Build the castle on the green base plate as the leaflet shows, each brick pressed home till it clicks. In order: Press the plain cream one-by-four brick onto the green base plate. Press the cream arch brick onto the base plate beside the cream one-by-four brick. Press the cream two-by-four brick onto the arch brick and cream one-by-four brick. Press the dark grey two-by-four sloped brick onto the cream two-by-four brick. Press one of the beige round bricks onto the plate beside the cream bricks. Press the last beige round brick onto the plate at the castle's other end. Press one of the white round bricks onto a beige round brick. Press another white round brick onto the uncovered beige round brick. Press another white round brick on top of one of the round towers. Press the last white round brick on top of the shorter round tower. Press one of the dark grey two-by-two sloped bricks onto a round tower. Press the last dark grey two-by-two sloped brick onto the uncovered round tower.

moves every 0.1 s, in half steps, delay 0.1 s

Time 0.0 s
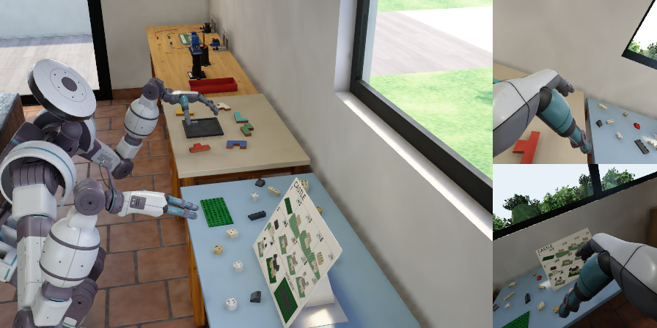C527 R447707583544561566588487454119t521486652i530630654m506630655e351780536 L453721794553560440419514443119t521513652i530370654m506370654e347793821

hold
R500498500 L500498500
R500492500e486484492 L500490500e491486508
R498482500e475470486 L498482500e484474511
R496472499e476462488 L496474501e481466509
R498468498e478458490 L498468500e483460509
R500462500e478450490 L500462500e485452509
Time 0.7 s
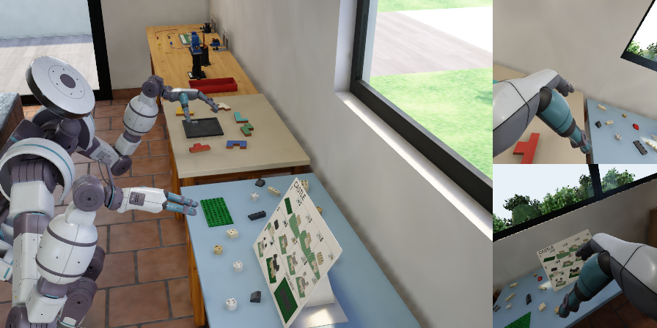C527 R446703583544561566588487454119t521486652i530630654m506630655e347774534 L452717794553560440419514443119t521513652i530370654m506370654e344788823

R500456500e480444489 L500456500e485448509
R500450500e484440489 L500448500500500498500e488444510
R500444500e485436484 L500442500e492440514
R500450500500500498500e486442488 L500452500e493446509
R500458500e489452494 L500460500e493454505
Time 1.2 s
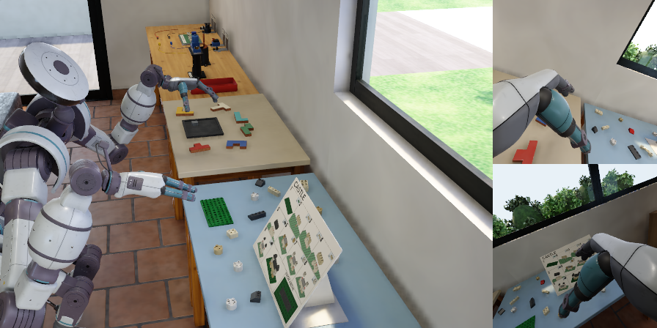C527 R446690583544561566588487454119t521486652i530630654m506630655e343757530 L452704794553560440419515443119t521513652i530370654m506370654e341773826

R500462500e491456495 L500462500e494458503
R500462500e493456497 L500460500e494458503
R500460500e493456495 L500460500e494456503
R500462500e493456495 L500460500e496456503
R500458500e493454495 L500458500e497456505
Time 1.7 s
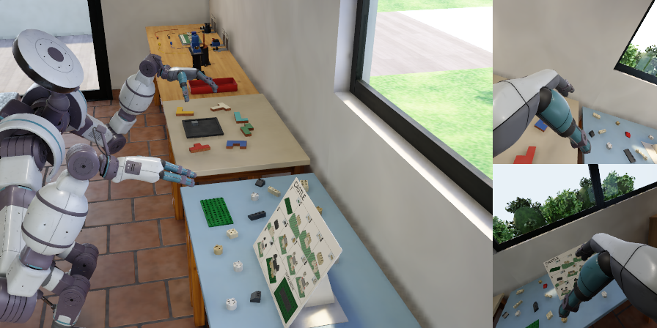C527 R446679583544560566588486454119t521486652i530630654m506630655e340745529 L452693794553560440419515443119t521513652i530370654m506370654e340761827

R500460500e495454497 L500460500e496456503
R500460500e493456497 L500460500e496458503
R500458500e495454495 L500458500e497456505
R500456500e495454495 L500458500e497454505
R500458500e495456497 L500458500e496456503
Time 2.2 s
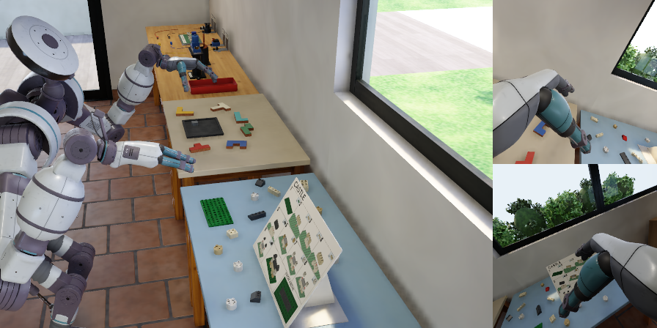C527 R446667583544560566588486454119t521486652i530630654m506630655e339732527 L452682794553560440419515443119t521513652i530370654m506370654e339749828

R500460500e494458499 L500460502e496458501
R500458500e493454497 L500458500e496456501
R500454500e493450497 L500454500e498454502
R500456498e494454499 L500454500e496454501
R500452498e493452497 L500452500e496452501
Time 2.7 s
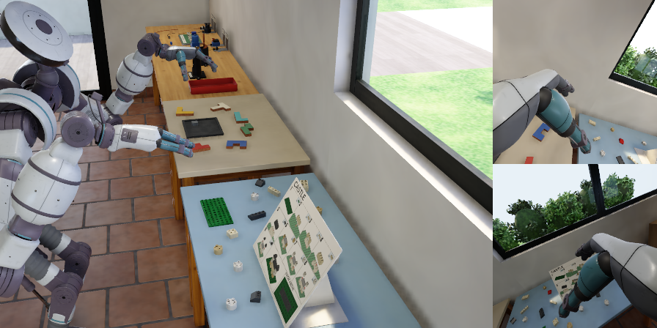C527 R446656583544560566588486454119t521486652i530630654m506630655e337719526 L452670794553560440419515443119t521513652i530370654m506370654e338737829

R500452500e493450497 L500452500e496452501
R498454500e491452497 L498454500e494452499
R498454500e492452499 L498454500e492452499
R498452500500500498500e491450497 L500452500500500498500e494450499
R500456500e489452498 L500456500e493454497
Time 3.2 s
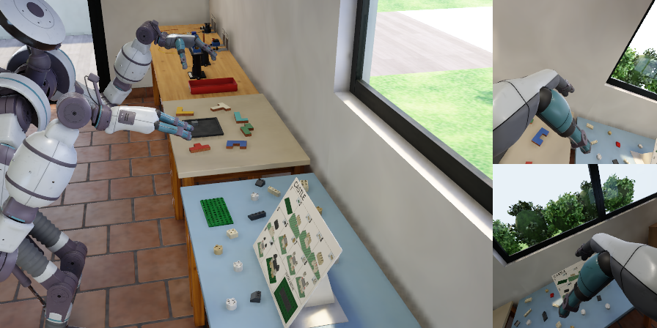C527 R446643583544560566588486454119t521486652i530630654m506630655e336706526 L452657794554559440419515443119t521513652i530370654m506370654e337723829

R500460500e490454500 L500460500e493456495
R500460500e490454500 L500458500e493454493
R500458500e488450500 L498460500e491454495
R500460500e486450498 L498460500e491454495
R500464500e484450499 L500464500e489454494
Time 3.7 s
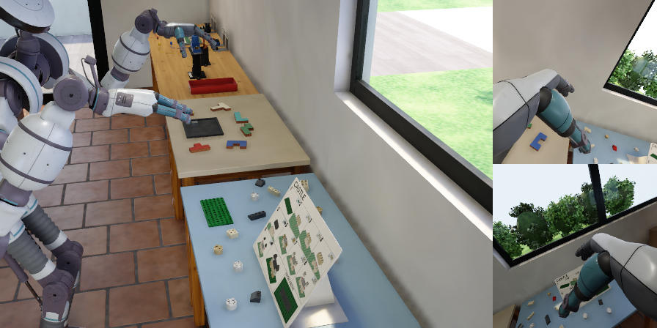C527 R446631583545560567588485455119t521486652i530630654m506630655e333693526 L452645794554559440419515443119t521513652i530370654m506370654e335711828

R500472500500502502500e482454501 L502472500e486458490
R502480500e482460501 L502480500500500502500e484464489
R502490500e483468497 L502490500e487474494
R504498499498500502500e487478494 L502500500500498502500e492486499
R504504499e493488493 L502506500
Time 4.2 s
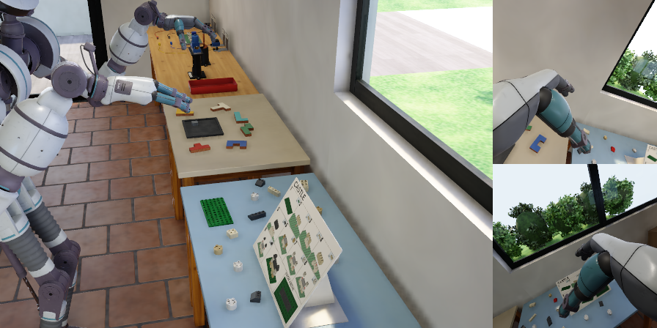C527 R446624583545560566588486454119t521486652i530630654m506630655e328681525 L452638794553559440419515443119t521513652i530370654m506370654e331701825

R500496500
L500496500
R498494500
L498496500
B502500499
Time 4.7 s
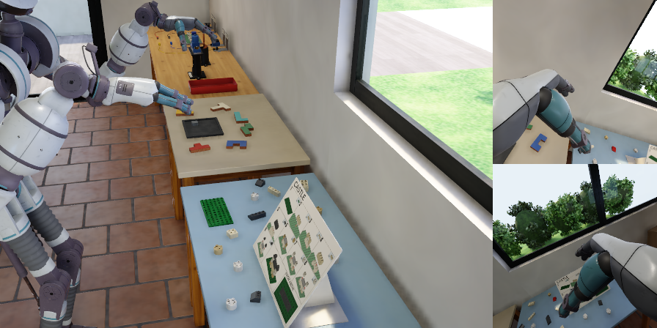C527 R447625583544561566588487454119t521486652i530630654m506630655e327680525 L453640794553560440420514442119t521513652i530370654m506370654e331701825

B509500496
B520500492
B532500487
B543500483
L514504499500502502500 B552500479
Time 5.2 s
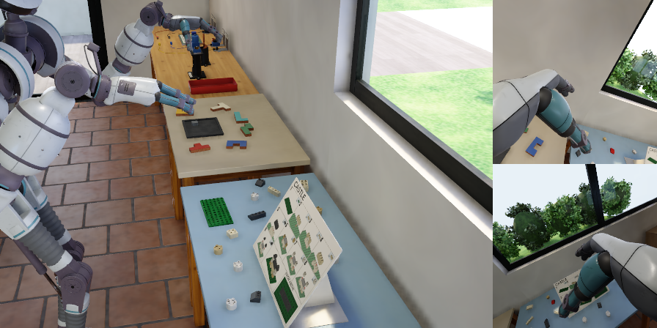C527 R449624581545561565587486453119t521486652i530630654m506630655e331680525 L458639792553559439419515444119t521514652i530370654m506370654e341701825

B558500476
B562500474
B565500474
B565500474
B563500474
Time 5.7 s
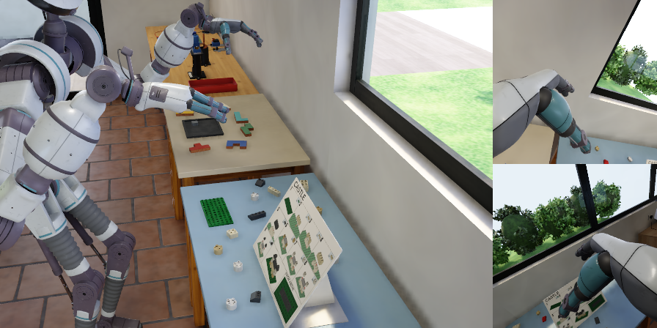C527 R473625568551561561582486444119t521486652i530630654m506630655e349680523 L503640778546560434413514452119t521514652i530370654m506370654e386701822

B558500476
B551500479
B543500482
B533500486
B521500491
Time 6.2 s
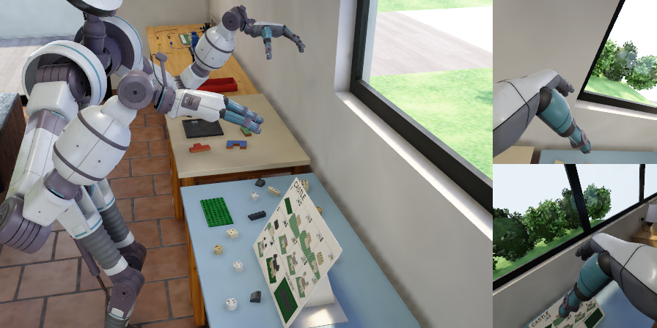C527 R494626554556561556577487438119t521486652i530630654m506630655e365680521 L542640761540560431409514460119t521514652i530370654m506370654e427701815

B509500496
hold
hold
hold
hold
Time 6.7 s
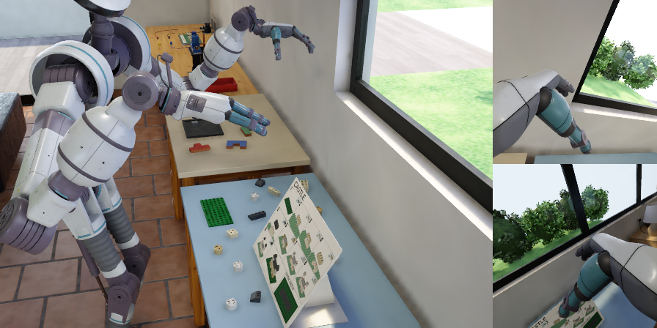C527 R496625552557561555576487436119t521486652i530630654m506630655e368680520 L547639757539560430409514462119t521514652i530370654m506370654e435701814

hold
hold
hold
hold
hold
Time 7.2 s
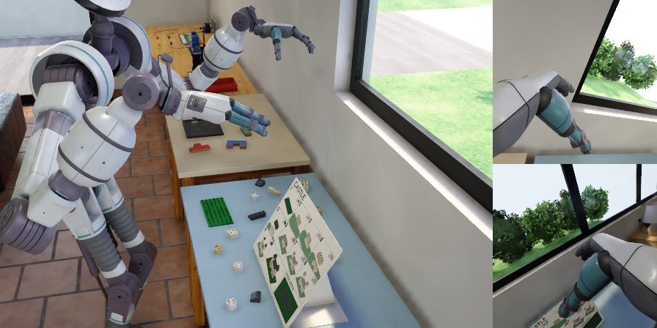C527 R497625551557561555576487436119t521486652i530630654m506630655e368680520 L548640757539560430409514462119t521514652i530370654m506370654e435701813

hold
Li499500500m500504500
Li497500500m500529496
Li494500499m501562475
Li493500499m502563452
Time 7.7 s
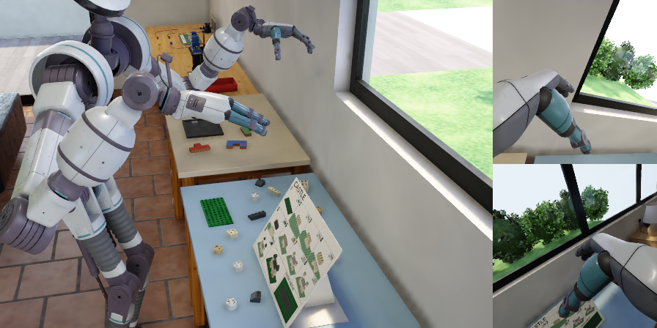C527 R497625551557561555576487436119t521486652i530630654m506630655e368680520 L548640757539560430409514462118t521514652i529370654m506379654e435701813

Lm502540449
Lm502515469
hold
Lm500502493
hold
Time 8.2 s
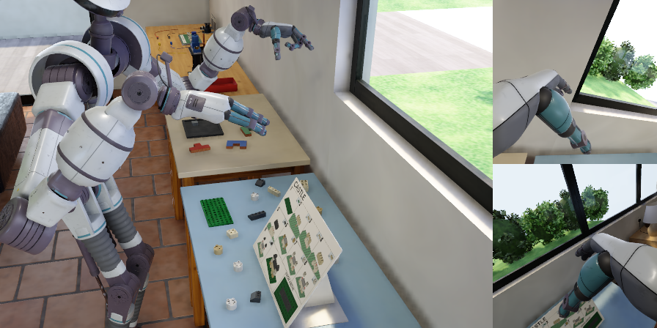C527 R497625552557561555576487436119t521486652i530630654m506630655e368680520 L548639757539560430409514462086t521514652i522371653m508445599e435701813

L500502500t500499500i500508502m500500496
L498518494507506501500t500496501i500510502
L495542489515512505500t500493501
L494562485520518507500t500493501i500502500
L492572481524522505500t500491502i500507501m500500499
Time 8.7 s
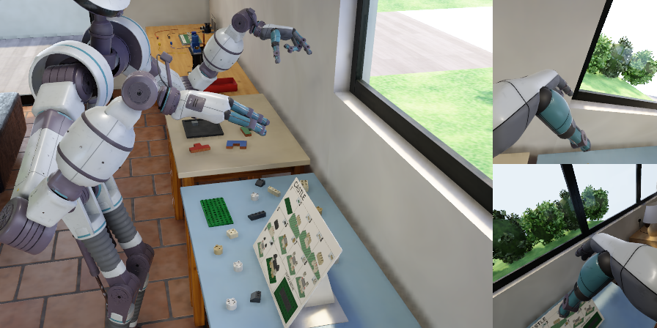C527 R496625551557561555576487436119t521486652i530630654m506630655e368680520 L547644756535564432407515466077t522510653i522380655m508445593e434700815

L491578478528524506500t500499500i499500500m500501500
L489580479528526506500t500499500
L489578479528524504500
L488580477528524504500i500499500
L488580477529524501500m500499500
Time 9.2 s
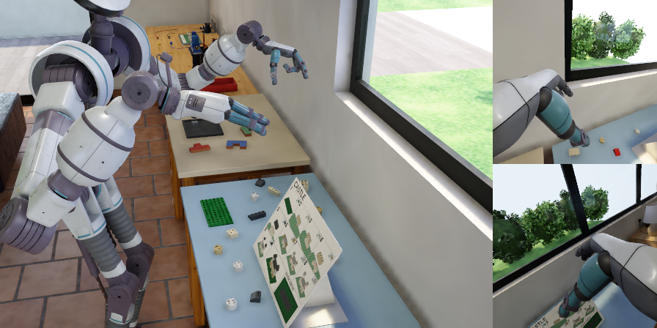C527 R496625552557561555576487436119t521486652i530630654m506630655e368680520 L543666751517581444402515492070t522504654i521381655m508446593e428698819

L488582477529524501500
L488584477529524501500e493500503
L488582477528522499500
L488582475529522497500
L488582475529524497500
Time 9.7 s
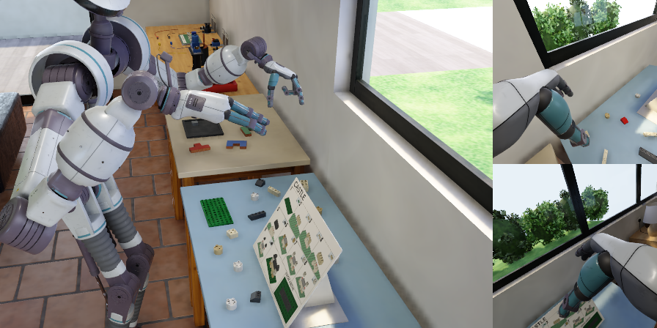C527 R496625552557561555576486436119t521486652i530630654m506630655e368680520 L540689745506594465402513518071t522504654i521380655m508445593e426697821

L486584476528522495500
L486586476528522495500
L485586474527522493500
L485584474529522491500
L483588474529522491500
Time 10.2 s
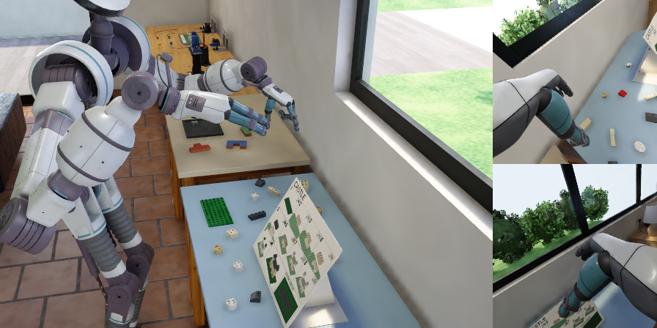C527 R496625552557561555576487436119t521486652i530630654m506630655e368680520 L536712740506599491409509541071t522504654i521380655m508445593e424698821

L483588474528522489500
L483588474527522487500
L481590475527522487500
L482590477526522485500
L481590475526522485500
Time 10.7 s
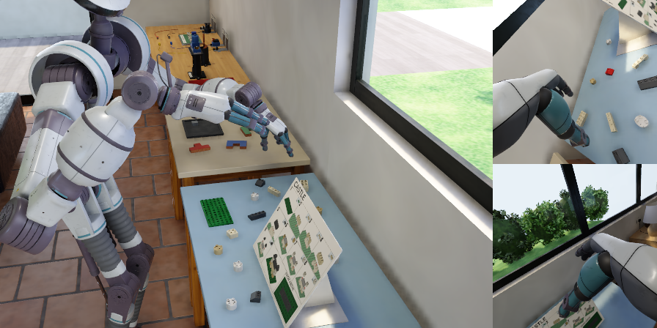C527 R497625552557561555576487436119t521486652i530630654m506630655e368680520 L532734734516598512420506559071t522504654i521380655m508445593e421702819

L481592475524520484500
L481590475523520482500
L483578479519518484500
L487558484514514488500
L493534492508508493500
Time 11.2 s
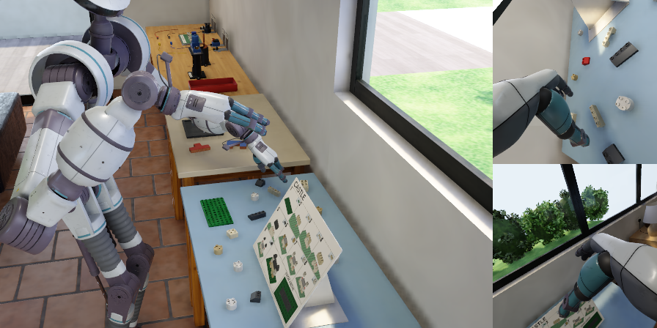C527 R497625551557561555576487436119t521486652i530630654m506630655e368680520 L528759728536588530435501576071t522504654i521380655m508445593e414710814

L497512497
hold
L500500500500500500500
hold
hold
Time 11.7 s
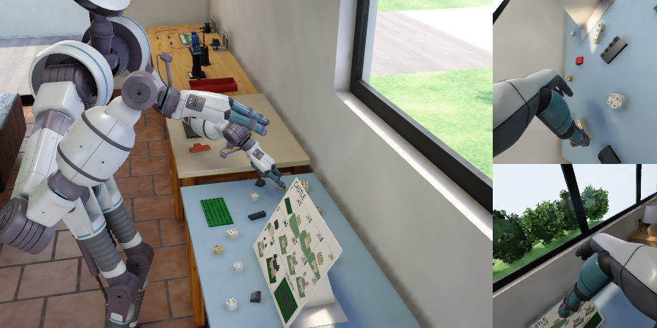C527 R496625552557561555576487436119t521486652i530630654m506630655e368680520 L527764727540586532437500578071t522504654i521380655m508445593e413711813

hold
hold
L518504527502498499500
L536510552503494497500
L541512559501494497500
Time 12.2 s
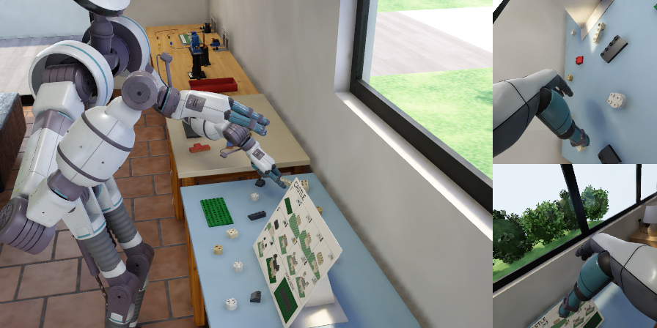C527 R496625551557561555576487436119t521486652i530630654m506630655e368680520 L528764729540586533437500578071t522504654i521380655m508445593e413711814

L533510549502494499500
L519504531
hold
L500498500499500498500
hold
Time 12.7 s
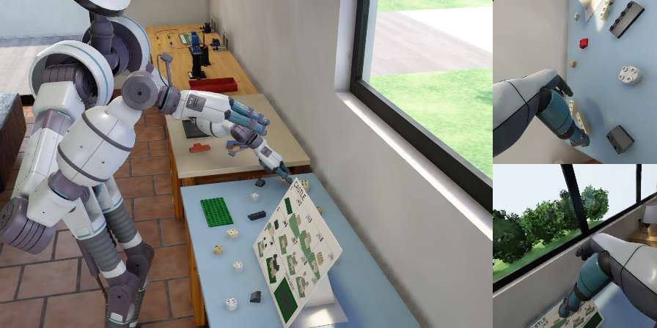C527 R497625552557561555576487436119t521486652i530630654m506630655e368680520 L535766740539585536434499575071t522504654i521380655m508445593e414708816

hold
L508500519500494500500
L513498538500488500500
L515498542500486500500
L511500537500488500500
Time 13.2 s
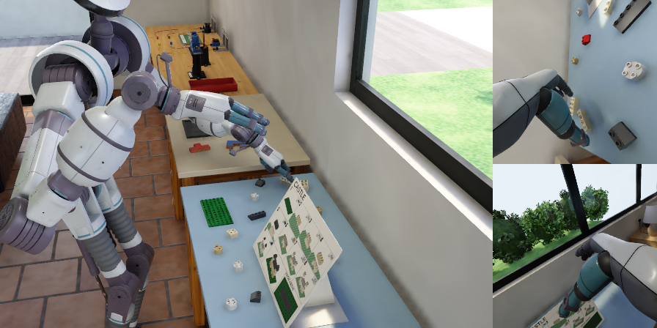C527 R497625551557561555576487436119t521486652i530630654m506630655e368680520 L536766742539585537432500573071t522504654i521380655m508445593e413708817

L506500521
L503498507500498500500
L500500500
hold
hold
hold
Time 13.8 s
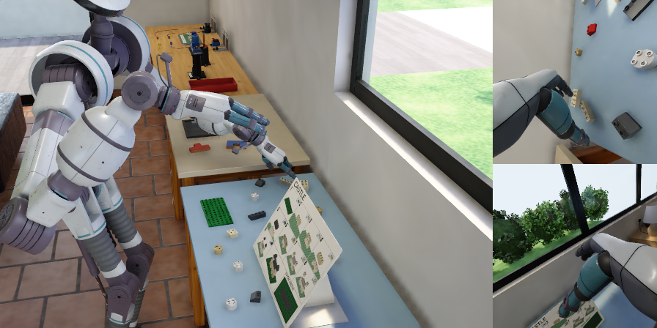C527 R497625551557561555576487436119t521486652i530630654m506630655e368680520 L538766749536585539427500568071t522504654i521380655m508445593e412708817

L511518495t500498500i500503500
L523536493t500496500i500504500
L523544497i500504500
L518536501500500500500t499496500i500504500
L507524501t499496500i500504500
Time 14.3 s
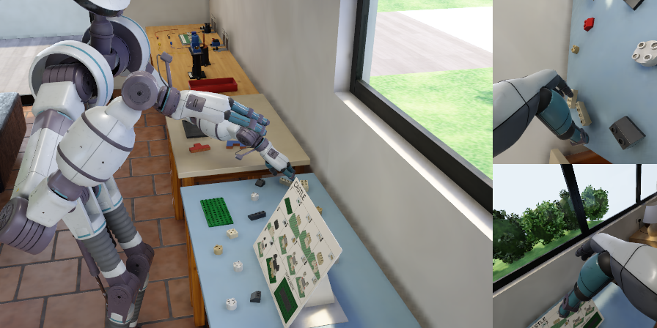C527 R497625551557561555576487436119t521486652i530630654m506630655e368680520 L542773748536585539427500568065t522500654i521385655m508445593e414711813

Lt500497500i500504500
Lt500497500i500502500
Lt500493500i500507500m500500499
Lt500501500i500501500m500501500
L503506501t500499500i500503500
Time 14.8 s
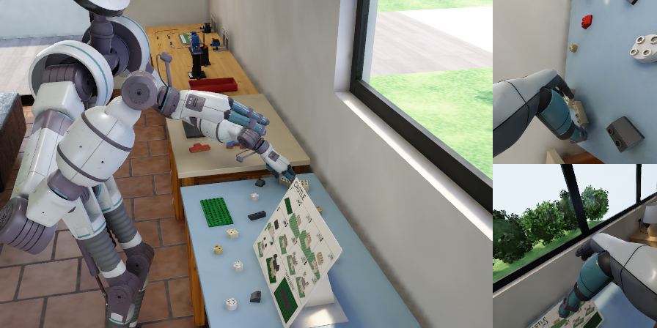C527 R496625552557561555576487436119t521486652i530630654m506630655e368680520 L542775748536585539427500568054t521493654i521392655m508445593e414712812

L503512503t500497500i500504500
L502510504t500492500i500508500
Lt500490500i500510500m500499500
L500500500t500490500i500511500
Lt500491500i500505500
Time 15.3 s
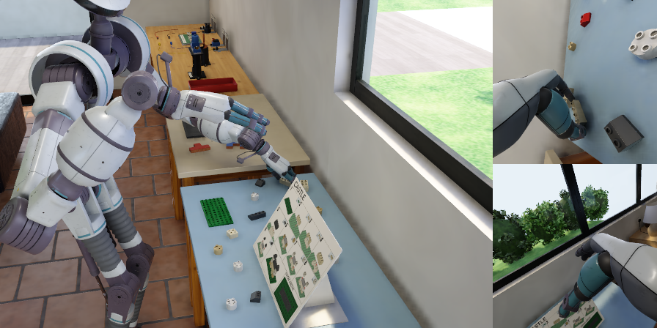C527 R496625552557561555576487436119t521486652i530630654m506630655e368680520 L543777749536585539427500568042t521486654i521401655m508446593e414712812

Lt500502500
Lt501494499i501510499m500500498
L499496498t501486498i502518497m500501496
L493474494500502500500t502479497i503521496
L481454486500504500500m500500496
L458458470500510500500t501476497i503522496m500500496
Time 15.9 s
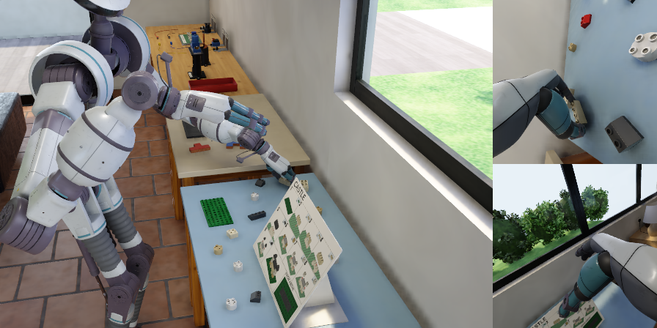C527 R497625552557561555576487436119t521486652i530630654m506630655e368680520 L542774748536585539427500568038t521484653i521406654m509446590e414712813

L433474452500514500500m500500496
L422486441500518500500m500500496
L419492440501518502500
L419496440501518502500m500500496
L419498440500520500500
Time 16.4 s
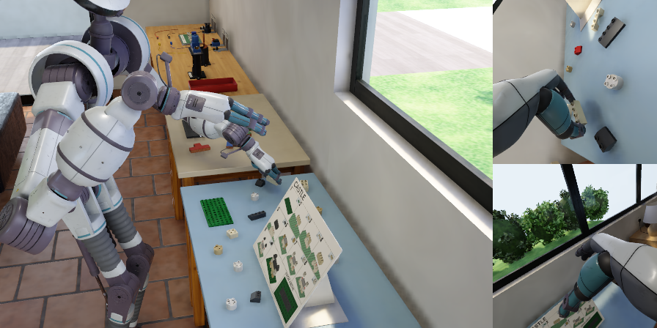C527 R496625552557561555576487436119t521486652i530630654m506630655e368680520 L525767735541585534437500577038t521484653i521406654m509446584e408709818

L419498440500520500500m500500497
L419494440498518501500m500499498
L419494440499518503500
L420496442501518502500
L421496439500520500500
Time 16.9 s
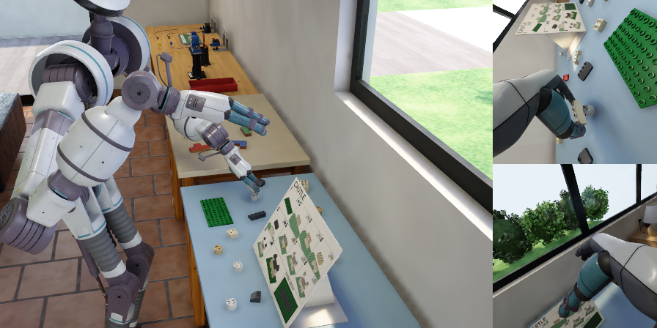C527 R496625552557561555576487436119t521486652i530630654m506630655e368680520 L504766719546585526451500587038t521484653i521406654m509445580e401709819

L421496439500520500500
L419496440498518501500
L422496441498518501500
L425502444501518502500
L432508450501516502500
